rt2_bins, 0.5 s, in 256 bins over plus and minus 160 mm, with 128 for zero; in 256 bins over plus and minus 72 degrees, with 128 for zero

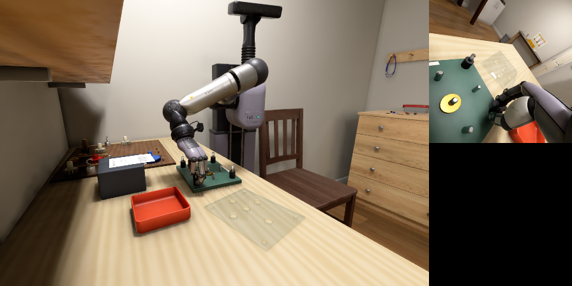R 454 -357 811, 0 0 -100, 95 30 0, 10, tips 12 25 104, 19 46 105, 5 50 105, -9 36 47. Base. Camera 945 -478 1043, -92 32 -25, 33 95 0

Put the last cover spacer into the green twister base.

0 128 128 145 128 128 128 176 128 118 129 128 138 129 128 139 130 128 127 130 128 128 128
